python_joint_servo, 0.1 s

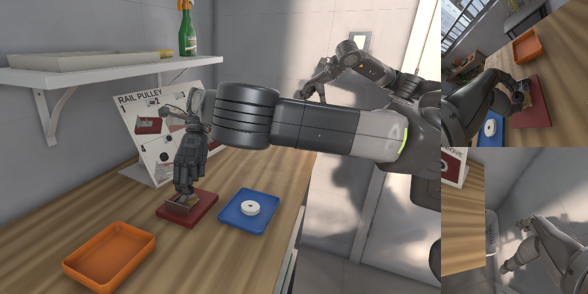R joints 98 28 -65 101 -123 100 -118, 566 -84 184, 0 0 -100, 100 0 0, 96, tips 15 -12 123, 21 106 124, 4 106 125, -13 107 122, -28 104 102. L joints 125 65 -123 86 85 -114 153, 435 522 71, 0 0 -100, 73 -68 0, 31, tips 14 -24 124, 23 -69 125, 6 -70 125, -10 -43 56, -22 -42 51. Torso joints 170. Base. Camera -93 742 419, 79 -48 -39, -52 -86 0
right.servo_j([1.715, 0.482, -1.130, 1.759, -2.149, 1.741, -2.052])
right.gripper.move(0.096)
right.move_thumb(0.015, -0.012, 0.123)
right.move_index(0.021, 0.106, 0.124)
right.move_middle(0.004, 0.106, 0.125)
right.move_ring(-0.013, 0.107, 0.122)
right.move_little(-0.028, 0.104, 0.102)
left.servo_j([2.185, 1.129, -2.141, 1.508, 1.483, -1.990, 2.669])
left.gripper.move(0.031)
left.move_thumb(0.014, -0.024, 0.124)
left.move_index(0.023, -0.069, 0.125)
left.move_middle(0.006, -0.070, 0.125)
left.move_ring(-0.010, -0.043, 0.056)
left.move_little(-0.022, -0.042, 0.051)
torso.move(0.170)
base.move(0.000, 0.000, 0.000)

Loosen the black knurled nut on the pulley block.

right.servo_j([1.717, 0.482, -1.130, 1.760, -2.148, 1.742, -2.051])
left.servo_j([2.299, 1.254, -2.204, 1.767, 1.227, -1.865, 2.270])
left.gripper.move(0.042)
left.move_thumb(0.014, -0.018, 0.124)
left.move_index(0.023, -0.074, 0.125)
left.move_middle(0.006, -0.075, 0.125)
left.move_ring(-0.010, -0.041, 0.059)
left.move_little(-0.022, -0.041, 0.054)
